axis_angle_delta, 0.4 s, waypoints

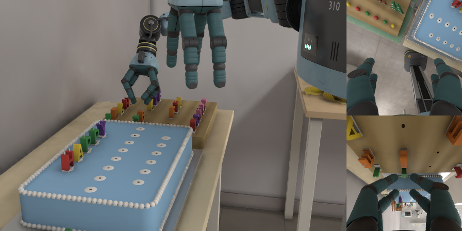R 454 -387 969, 24 54 -81, -92 40 0, 22, tips 18 -20 131, 19 19 131, -19 19 131, -19 -19 131. L 452 224 1185, 0 0 -100, 0 -100 0, 112, tips 19 66 131, 19 -66 131, -19 -66 131, -19 66 131. Base. Camera 603 815 1314, -19 -93 -31, -98 20 1

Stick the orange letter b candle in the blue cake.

right position: -0.2 -0.6 -2.6; rotation: -0.77 0.61 -0.20 0.2; gripper: 2.2; thumb: 0.0 0.0 0.0; index: 0.0 0.0 0.0; middle: 0.0 0.0 0.0; ring: 0.0 0.0 0.0
left position: 0.0 0.0 0.0; rotation: -0.40 -0.91 -0.10 0.1
base: 0.0 0.0 0.0
